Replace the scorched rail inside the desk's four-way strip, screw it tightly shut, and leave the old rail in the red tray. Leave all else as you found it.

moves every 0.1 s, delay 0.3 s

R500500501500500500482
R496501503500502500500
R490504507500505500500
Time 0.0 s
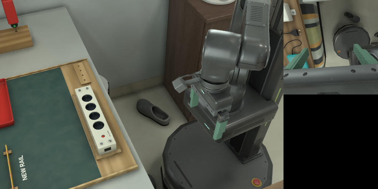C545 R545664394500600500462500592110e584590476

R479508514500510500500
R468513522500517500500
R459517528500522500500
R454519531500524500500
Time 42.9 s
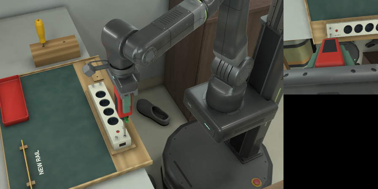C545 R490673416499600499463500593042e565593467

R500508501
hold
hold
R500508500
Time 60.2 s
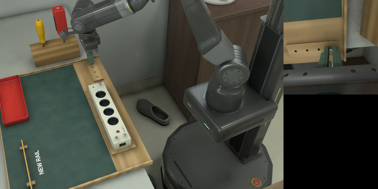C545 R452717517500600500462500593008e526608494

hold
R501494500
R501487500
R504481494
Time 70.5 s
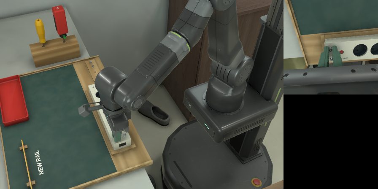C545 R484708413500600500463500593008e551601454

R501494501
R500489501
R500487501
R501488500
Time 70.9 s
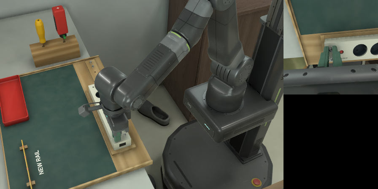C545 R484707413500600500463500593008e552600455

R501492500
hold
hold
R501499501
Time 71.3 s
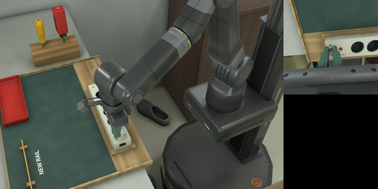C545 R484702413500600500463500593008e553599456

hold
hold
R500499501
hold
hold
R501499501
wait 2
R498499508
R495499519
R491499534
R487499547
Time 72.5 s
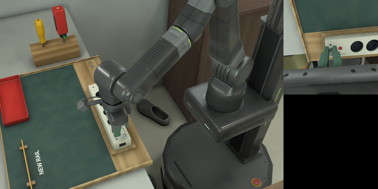C545 R484702413500600500463500593008e553599457

R484499556
R483499560
R483499561
R483499562
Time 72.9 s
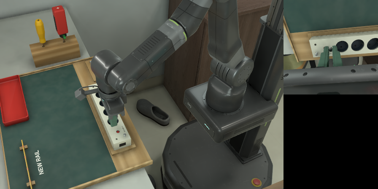C545 R479702430500600500463500593008e552597464

R482498562
R482499561
R482500561
R482502561
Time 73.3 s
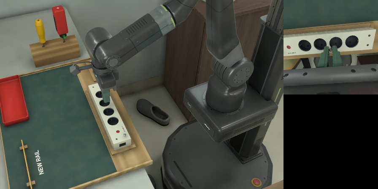C545 R472702456500600499463501593008e550597473

R482506560
R482512557
R484517549
R488520538
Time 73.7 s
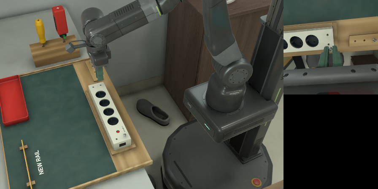C545 R464703483500600499463501593008e543598482

R494520522
R499517508
R501510500
hold
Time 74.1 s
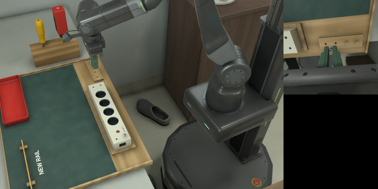C545 R458710503500600500463500593008e534603488

hold
hold
R501499500
hold
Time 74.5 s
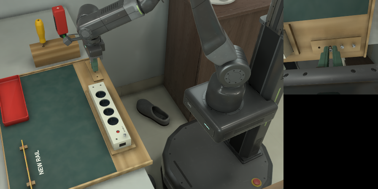C545 R458714503500600500463500593008e533603488

hold
R501500500
R501501500
R501501500
R501502500
R501502500
R501502499
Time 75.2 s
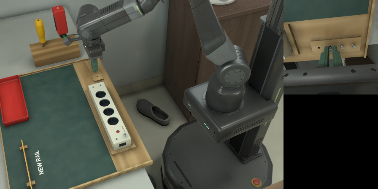C545 R458715503500600500463500593008e533604488

R501502500
R501503500
R501502500
hold
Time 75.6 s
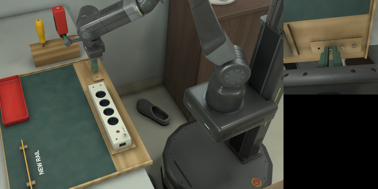C545 R458716503500600500463500593008e532604488

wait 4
R501499499
hold
hold
hold
R501499500500500500511
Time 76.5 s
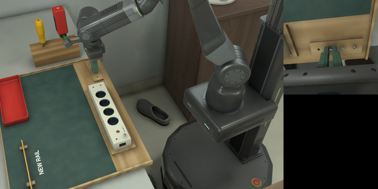C545 R458717503500600500463500593008e532604488

hold
hold
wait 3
R501495499
R501487499
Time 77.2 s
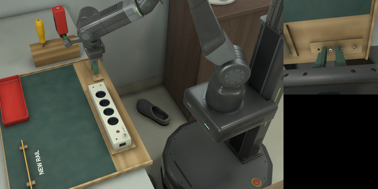C545 R458717503500600500463500593019e532604488

R504478493
R508472481
R512472465
R518478451
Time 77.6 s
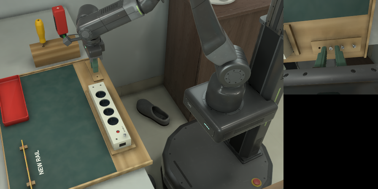C545 R458712502500600500463500593019e534603487

R522486443
R524492440
R525496440
R526498440
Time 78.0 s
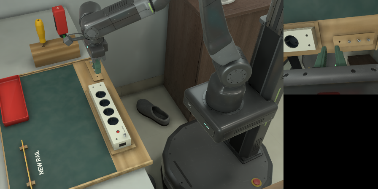C545 R465703483500600500463500593019e545598480

R525498440
R525498439
R525497439
R525497440
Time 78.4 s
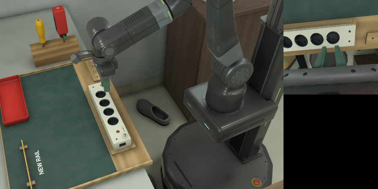C545 R474701460500600501463499593019e551596475

R524498442
R523498445
R518501455
R512507471
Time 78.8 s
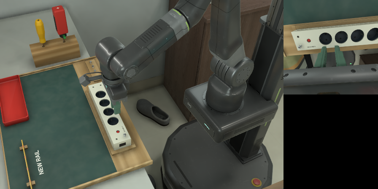C545 R484700433500600501463499593019e557595467

R506511485
R503512495
R501511499
R500510501
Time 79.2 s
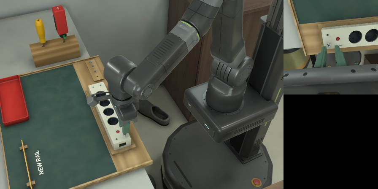C545 R490703416500600501463499593019e558597459

R500507501
hold
R501500501500500500481
hold
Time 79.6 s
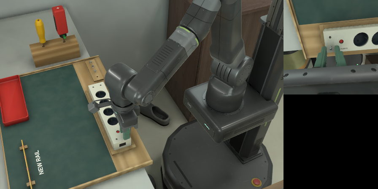C545 R490707415500600500463500593019e556598457

hold
hold
hold
hold
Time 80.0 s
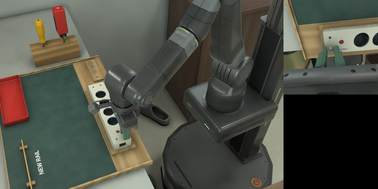C545 R491708416500600500463500593008e556598457

R500496501
R500491501
R501488501
R501487500
R501490500
hold
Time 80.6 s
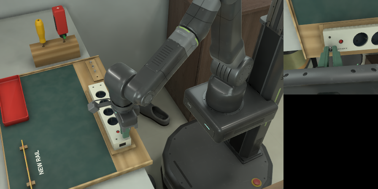C545 R490705416500600500463500593008e557597458

R500498501
hold
hold
hold
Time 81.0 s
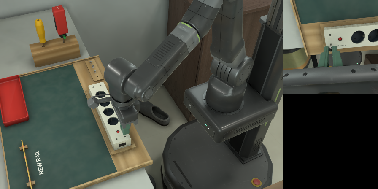C545 R491702416500600500463500593008e558597459

hold
R501500501
hold
R500500501
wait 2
R497499509
R493499519
R487499535
R481499549
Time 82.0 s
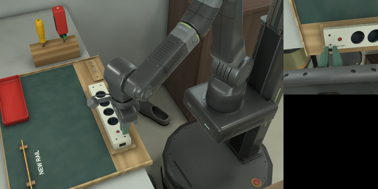C545 R490702416500600500463500593008e558597459

R477499559
R475499562
R475499563
R476499563
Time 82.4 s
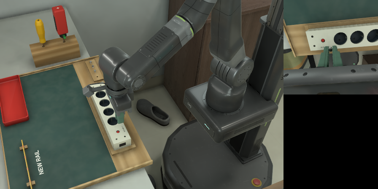C545 R484702433500600500463500593008e556596467

R475499563
R475500563
R476503562
R478507561
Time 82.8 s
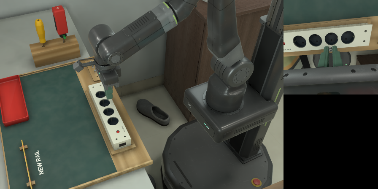C545 R473702460500600499463501593008e551596475

R482515554
R487524544
R493525526
R498520510
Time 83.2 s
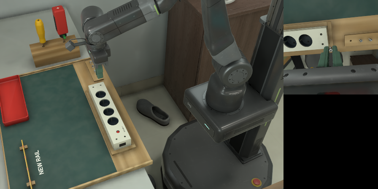C545 R463704487500600499463501593008e542599483

R500511501
hold
hold
hold
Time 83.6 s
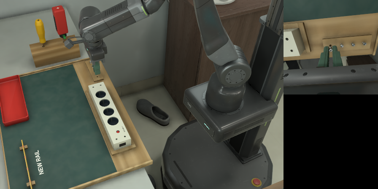C545 R461713497500600500463500593008e536602485

hold
hold
R502499499
hold
R501499499
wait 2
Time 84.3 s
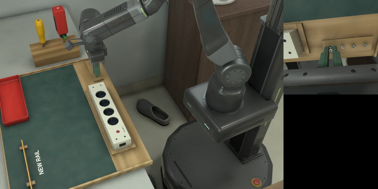C545 R461714496500600500463500593008e535602485

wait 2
R501500500
R501501500
R501501500
R501502500
R501502500
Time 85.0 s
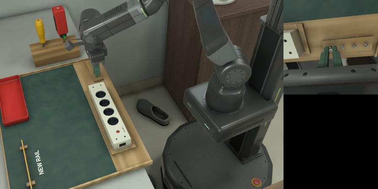C545 R461715496500600500463500593008e535602485

R501502500
R501502500
R501502500
R501502500
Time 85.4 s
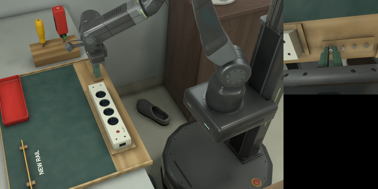C545 R460716496500600500463500593008e535603484

hold
hold
hold
R501499499500500500511
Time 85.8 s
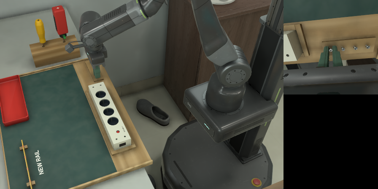C545 R460717496500600500463500593008e534603484

hold
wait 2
R501495500
R501488500
R502479494500500501540
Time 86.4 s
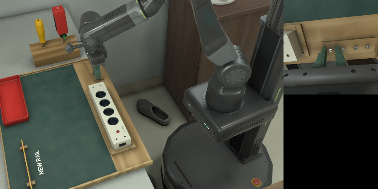C545 R460717496500600500463500593019e534603484

R504471483500500501540
R507470471500505500537
R510478460500515500500
R512488457500525500500
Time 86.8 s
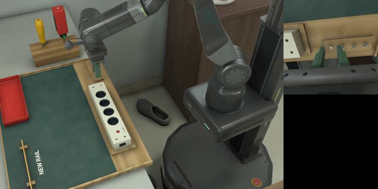C545 R460712495500600500463500593039e537601484

R513495461500532500500
R512498466499536500500
R512499467499537500500
R512499467499537500500
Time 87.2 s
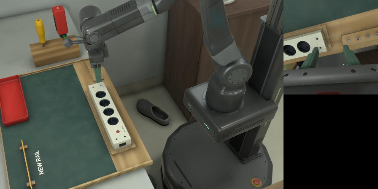C545 R465703477500600501489499599076e546598478

R511499467500537500500
R511500468500537500500
R511500468499537500500
R511500469499535500500
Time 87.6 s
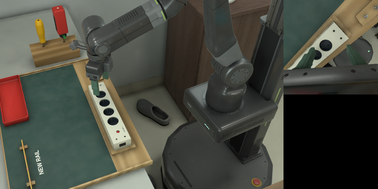C545 R469702463500600500543500590076e549597473

R510503472500532500500
R508511479500525500500
R505521488499515500500
R503525494499507500500
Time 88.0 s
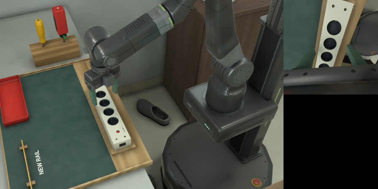C545 R473703451500600500580500560076e550597470

R501522498
R501514500
R501506501
R501501501500500500472
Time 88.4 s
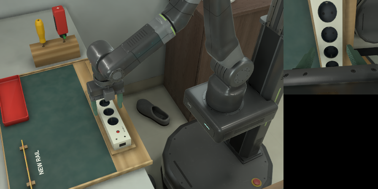C545 R475712444500600500593500538076e547599465

hold
hold
hold
hold
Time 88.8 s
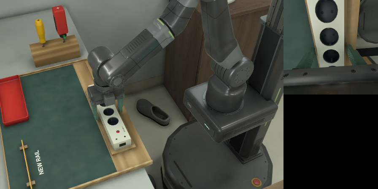C545 R475715444500600500593500538076e546600465

hold
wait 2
R501491501
R500482501
R499473500
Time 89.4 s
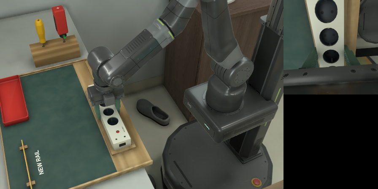C545 R475715444500600500593500538058e546600465

R494469498
R480478494
R466491490
R452501486
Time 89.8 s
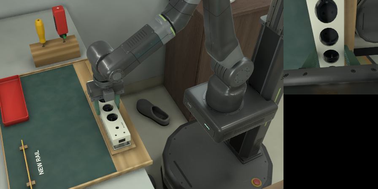C545 R474706444500600500593500538058e549598467

R444504484
R443507484
R448510486
R463519490
